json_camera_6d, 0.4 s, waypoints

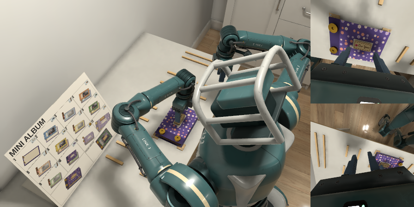R 275 -117 1345, 1 63 77, 3 77 -63, 33. L 112 41 1353, 0 63 77, 48 -68 56, 68. Base. Camera 1149, 0 -63 -77
{"right": {"position": [0.275, -0.117, 1.345], "rotation": [1.000, -0.026, 0.013, 0.028, 0.773, -0.634], "gripper": 0.033}, "left": {"position": [0.112, 0.041, 1.353], "rotation": [-0.880, -0.367, 0.302, 0.475, -0.682, 0.556], "gripper": 0.068}, "base": [0.000, 0.000, 0.000]}

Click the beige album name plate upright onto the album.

{"right": {"position": [0.275, -0.117, 1.345], "rotation": [1.000, -0.026, 0.013, 0.028, 0.773, -0.634], "gripper": 0.033}, "left": {"position": [0.131, 0.015, 1.305], "rotation": [-0.880, -0.365, 0.304, 0.475, -0.677, 0.561], "gripper": 0.068}, "base": [0.000, 0.000, 0.000]}
